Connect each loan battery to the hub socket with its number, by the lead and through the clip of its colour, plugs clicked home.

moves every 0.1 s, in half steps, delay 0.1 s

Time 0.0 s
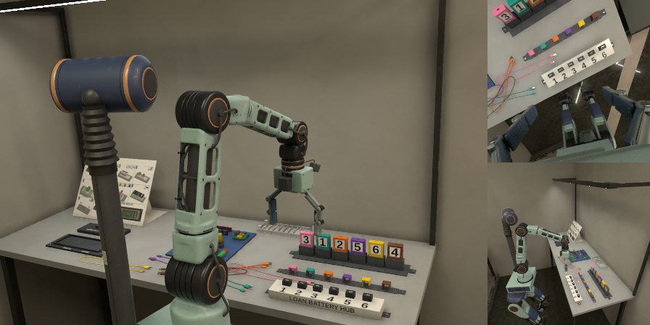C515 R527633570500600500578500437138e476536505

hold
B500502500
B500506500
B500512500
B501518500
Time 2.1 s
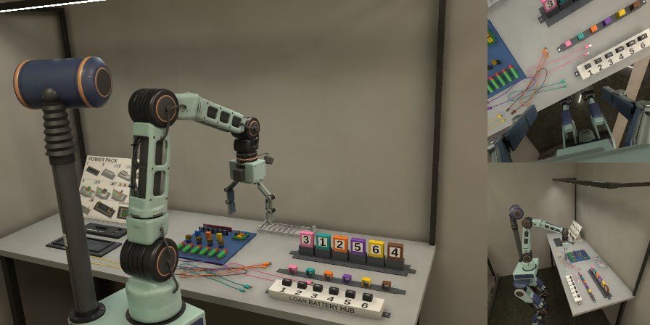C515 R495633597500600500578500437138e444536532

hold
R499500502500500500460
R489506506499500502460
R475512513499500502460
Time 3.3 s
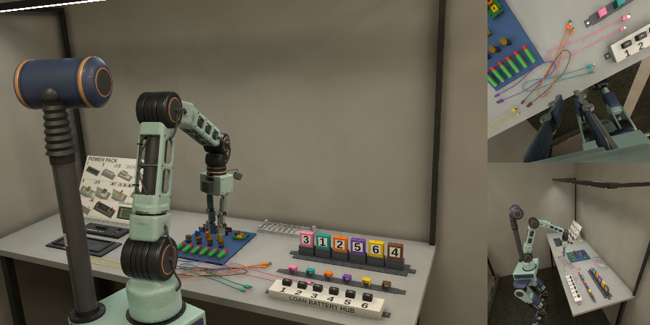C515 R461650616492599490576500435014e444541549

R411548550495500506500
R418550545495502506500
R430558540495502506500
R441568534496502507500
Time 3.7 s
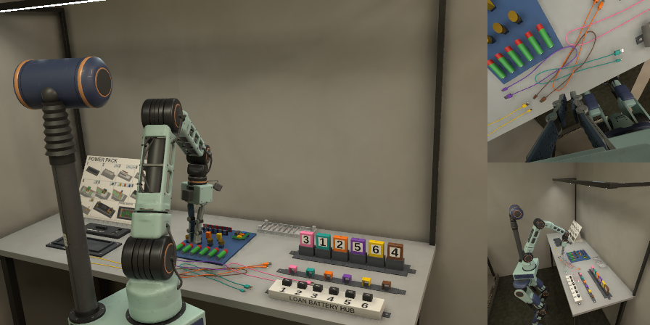C515 R443662627488598485576499435012e443547564

R452574527496502507500
R460576521495502506500
R474558514
R485536508500500503500
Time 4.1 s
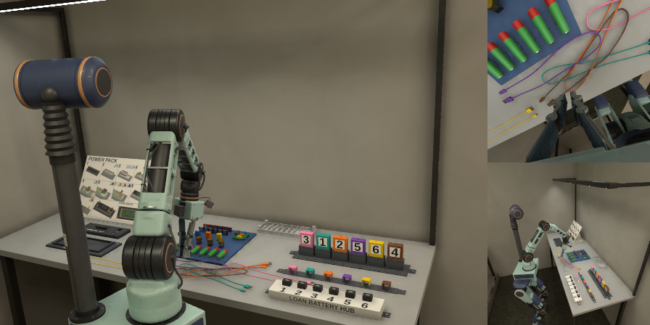C515 R435677632484597481575499434012e443556576

R492514503
hold
hold
hold
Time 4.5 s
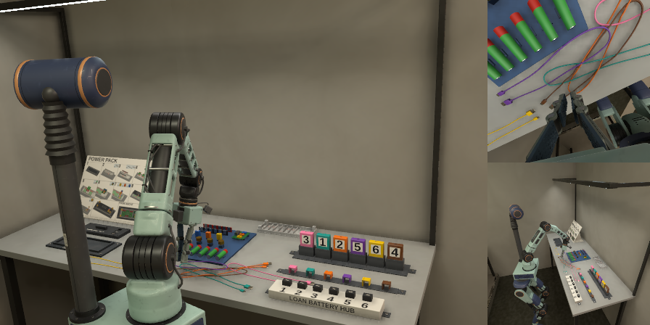C515 R434679632483597481575500434012e443557577

hold
hold
R501516498495508506500
R503532500489516509500
R504538501488516511500
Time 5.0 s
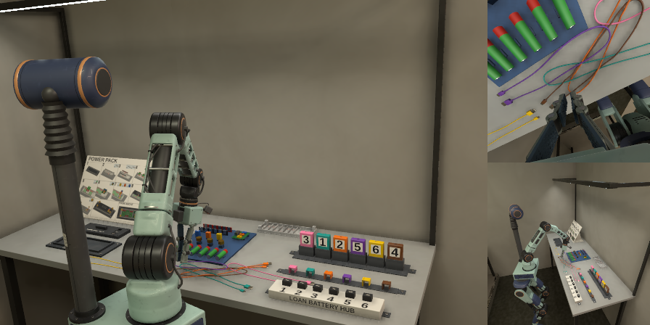C515 R434681632479596480572501431012e445560580

R501534498491514511500
R500526497493508508500
R501518498
R500512500
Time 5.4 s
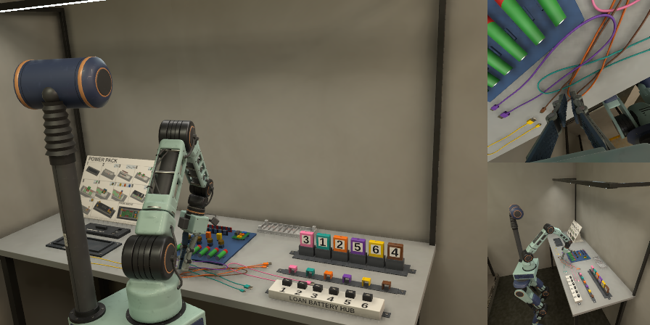C515 R434688632472593475566500425012e448565584

R500508500
hold
R500502500
R500500500500500500488
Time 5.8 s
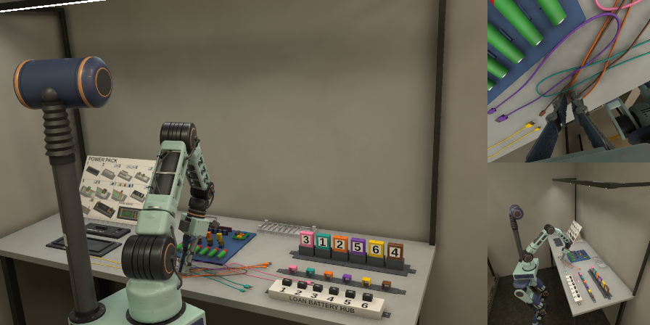C515 R434689632472593475566500425012e448566585

hold
hold
hold
hold
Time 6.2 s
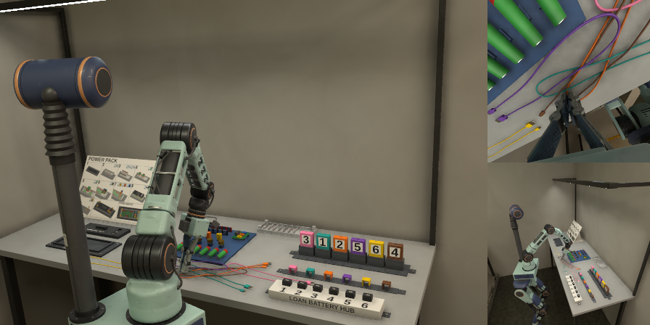C515 R434689632472593475566500425002e448566585

hold
hold
hold
R496494502503500500500
R492488503
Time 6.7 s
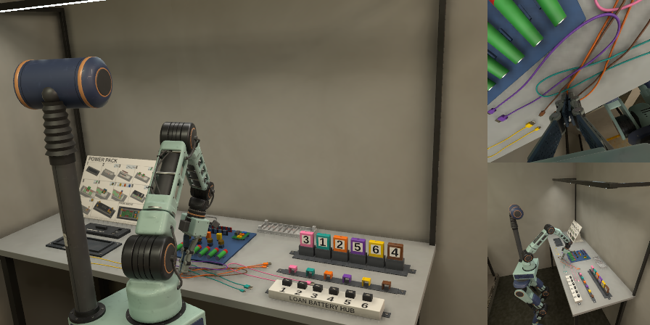C515 R434689632472593476566500425001e448565584

R482474505507500501500
R471462509510500501500
R464450511513496501500
R458444514517492502500
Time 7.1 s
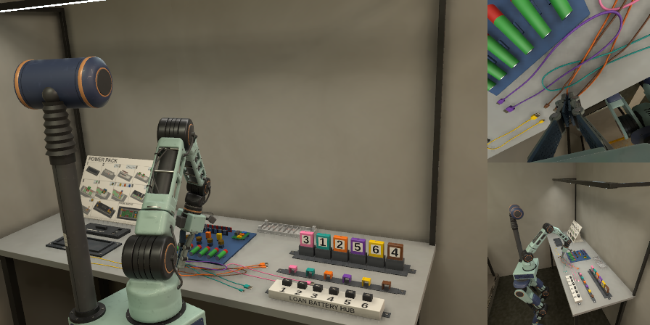C515 R429682633472594481567505426001e445559579

R454438516519490503500
R451432516520490502500
R456428514520488504500
R467424514520488507500
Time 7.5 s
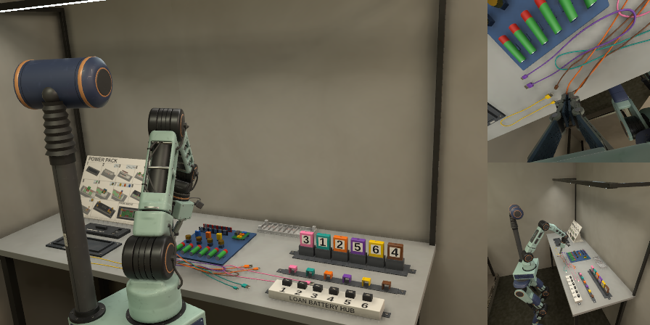C515 R419668637471596493572517432001e442550568

R482418511521490513500
R494412510521490516500
R502406510521490518500
R505402510521490521500
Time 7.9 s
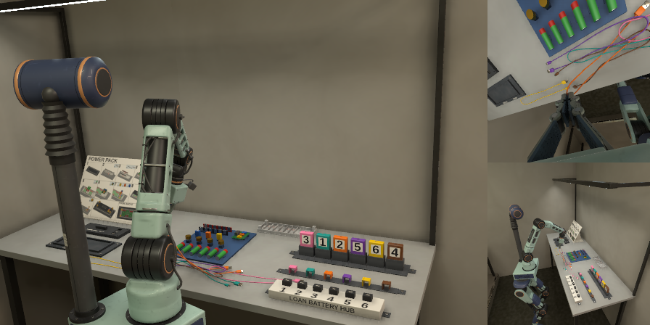C515 R416650639463593506575534443001e443543556

R508402509518490521500
R506406511517490520500
R510406516517490520500
R512406516514492520500
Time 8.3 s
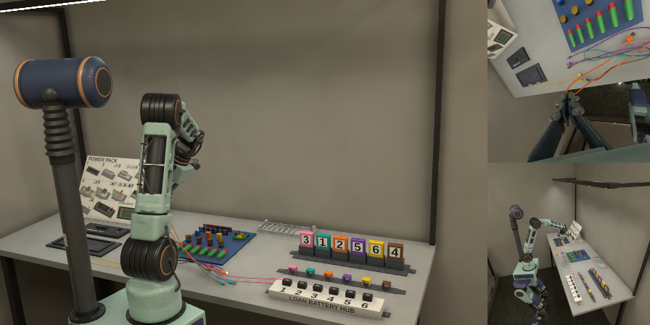C515 R417628641448584516572553455001e445540548

R514408518511494521500
R515408519511494521500
R514408520511494521500
R516408522510494522500
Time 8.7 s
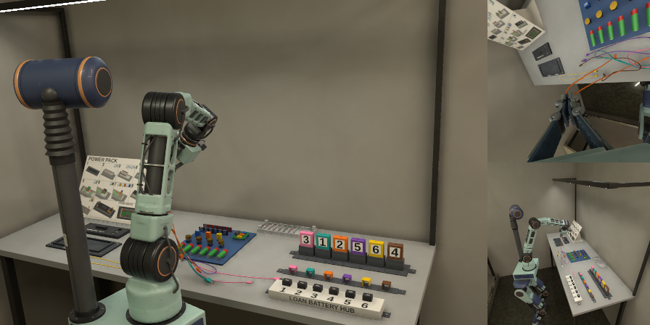C515 R420607645436574520565567464001e448540547

R515416519510496519500
R514422518508496518500
R508444512505496512500
R505466510503498508500
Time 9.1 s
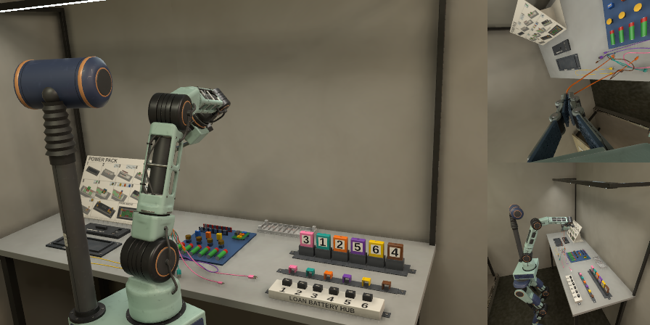C515 R423589649426563522557577471001e452542549

R502484504
hold
hold
hold
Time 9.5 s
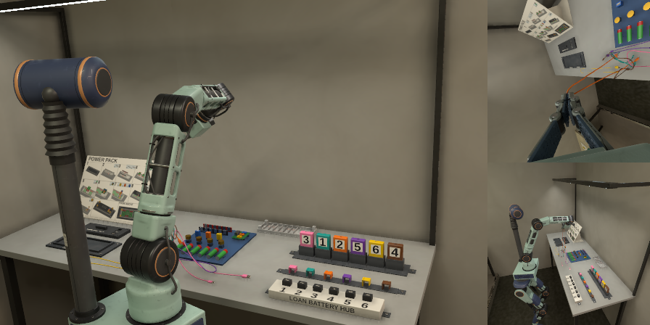C515 R424586649424561522555579472001e453542550

hold
hold
hold
hold
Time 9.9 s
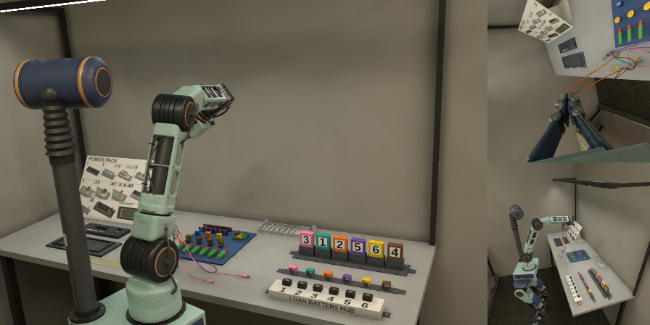C515 R424586649424561523555579472001e453542550

hold
hold
hold
hold
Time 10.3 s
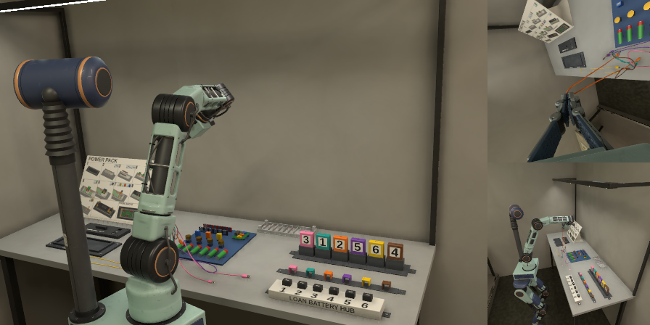C515 R424586649424561523555579472001e453542550

hold
hold
hold
hold
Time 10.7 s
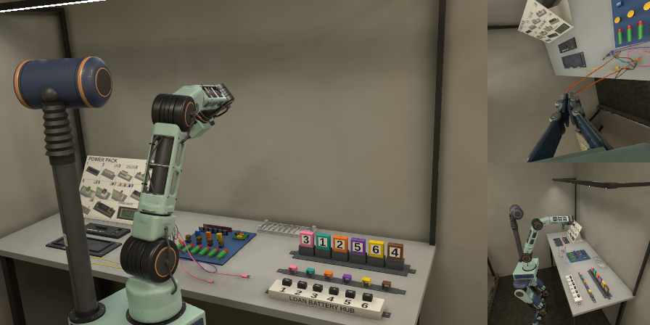C515 R424586649424561523555579472001e453542550

hold
R522506484508504509500
R540514469515506519500
R551514460519508524500
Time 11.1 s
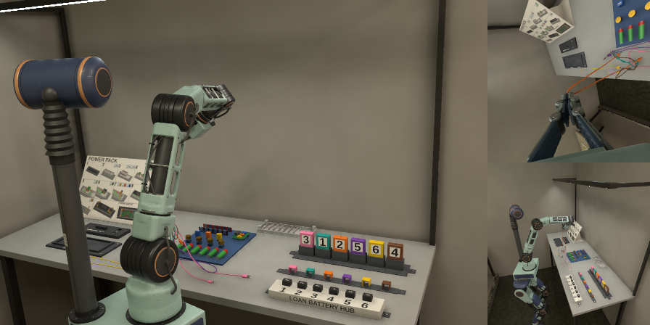C515 R426587647422557526551582474001e453541545

R546502466516506522500
R528434480509504514500
R508394494
R498524499
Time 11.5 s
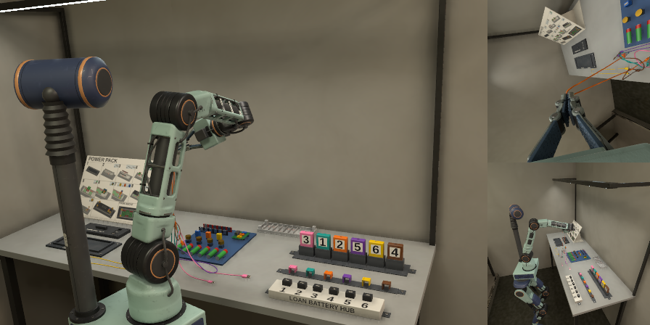C515 R434580641416542535538591481001e453539540

R497662503
R502542504
R501360498
R495462490
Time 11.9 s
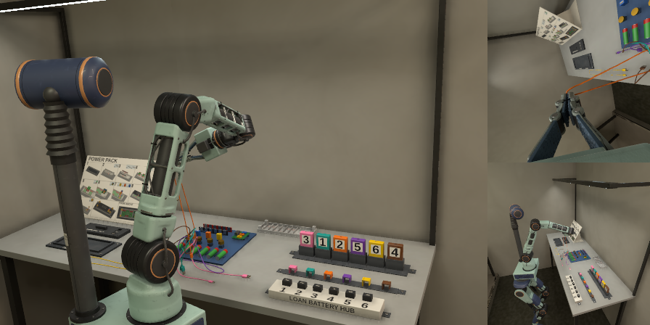C515 R435585642416542535537591481001e453539540

R496638499
R503538508
R501360498
R494460489
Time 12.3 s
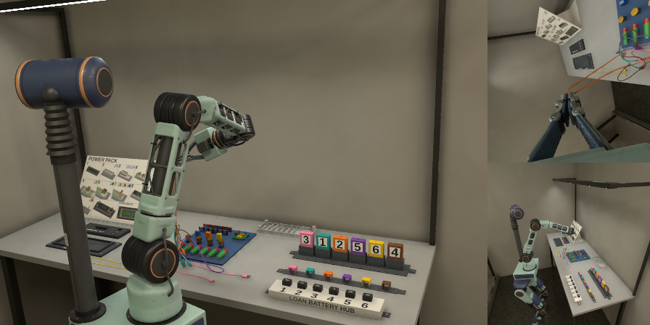C515 R435585643416542534537591481001e453539540

R496644499
R503582508
R501420498
R496394489
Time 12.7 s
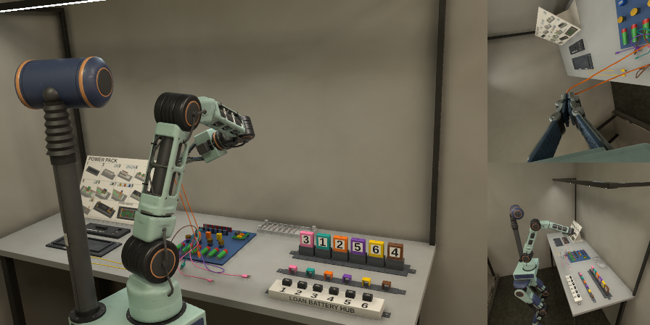C515 R435591642416542534537591481001e454540541

R498460496
R503500505
hold
hold
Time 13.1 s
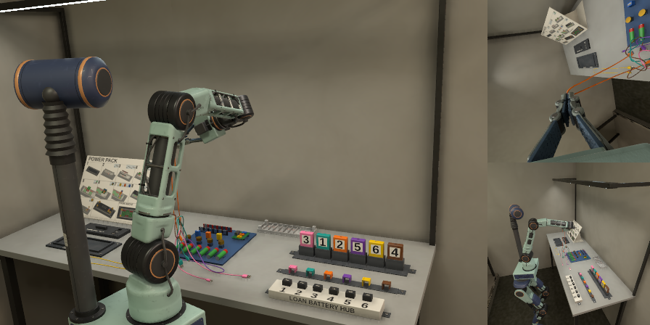C515 R434582641417543534539590481001e453539540

hold
hold
hold
hold
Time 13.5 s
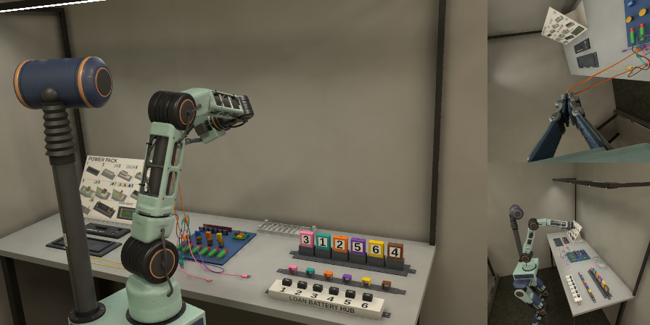C515 R434582641416543534539590481001e453539540

hold
hold
hold
hold
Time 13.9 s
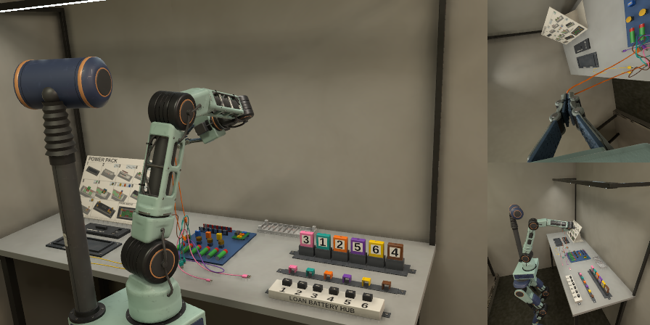C515 R434582641416543534539590481001e453539540

hold
hold
hold
hold
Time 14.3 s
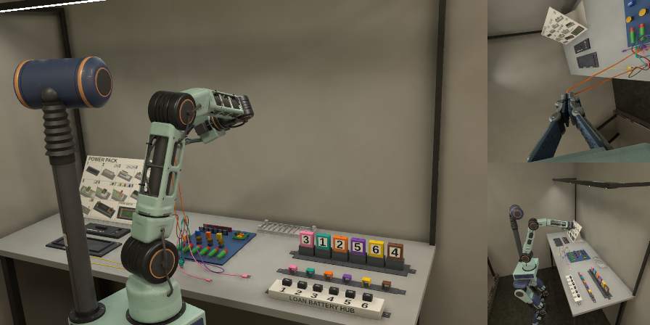C515 R434582641416543534539590481001e453539540

hold
hold
hold
hold
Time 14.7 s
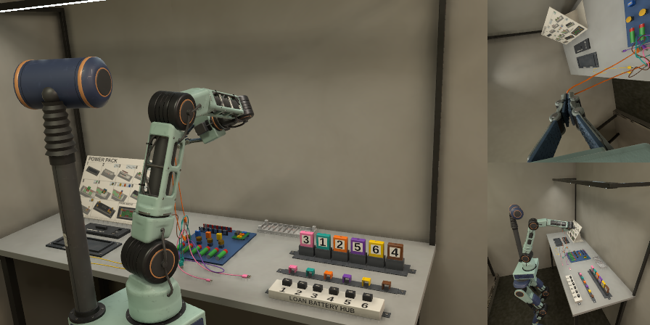C515 R434582641416543534539590481001e453539540

hold
hold
hold
hold
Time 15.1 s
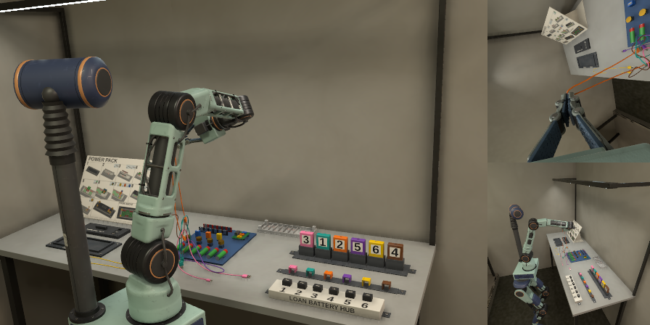C515 R434582641416543534539590481001e453539540

hold
hold
hold
hold
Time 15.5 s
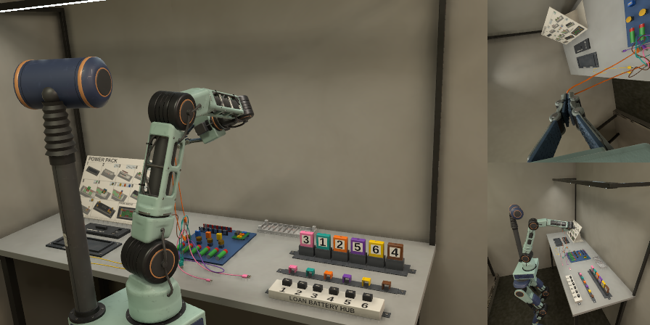C515 R434582641416543534539590481001e453539540

hold
hold
hold
hold
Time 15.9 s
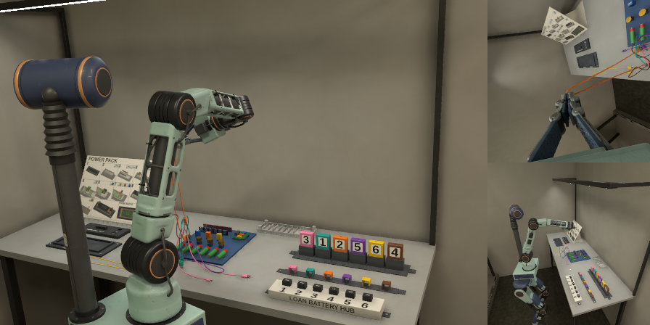C515 R434582641416543534539590481001e453539540

hold
hold
hold
hold
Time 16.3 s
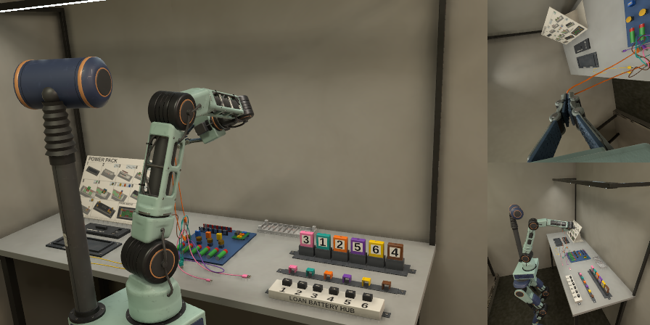C515 R434582641416543534539590481001e453539540

hold
hold
hold
hold
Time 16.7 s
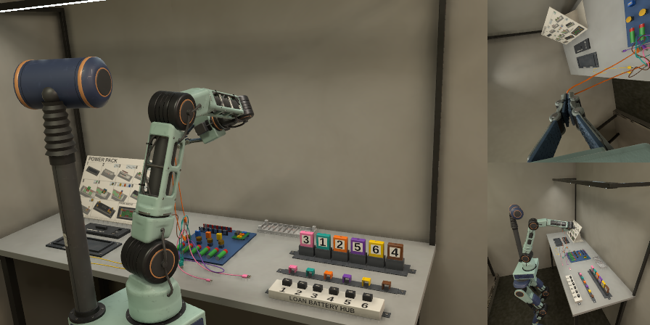C515 R434582641416543534539590481001e453539540

hold
hold
hold
hold
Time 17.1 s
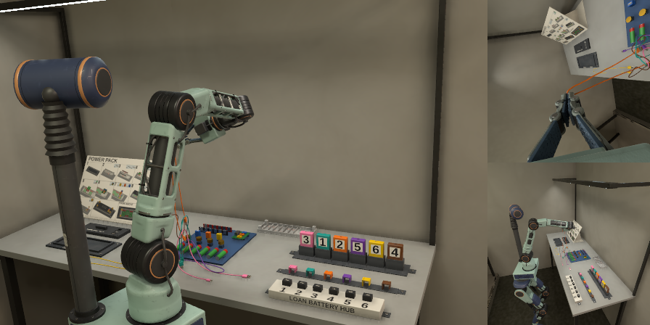C515 R434582641416543534539590481001e453539540

hold
hold
hold
hold
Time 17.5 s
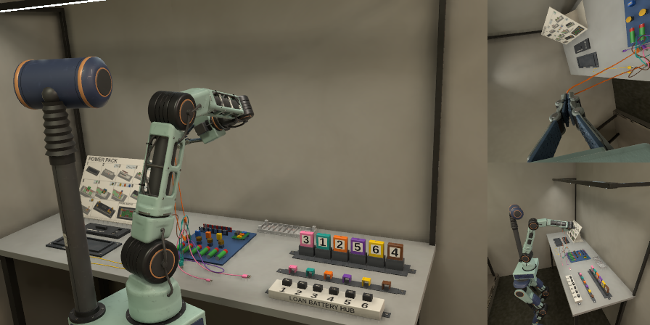C515 R434582641416543534539590481001e453539540

hold
hold
hold
hold
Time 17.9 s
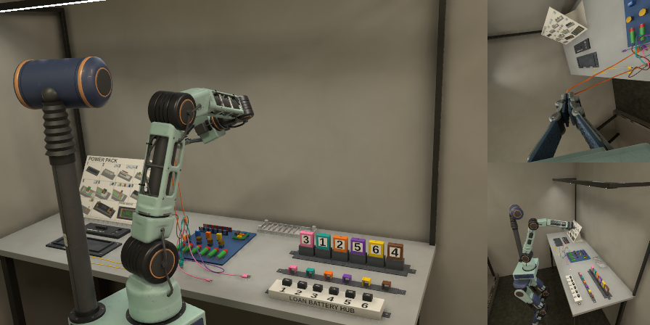C515 R434582641416543534539590481001e453539540

hold
hold
hold
hold
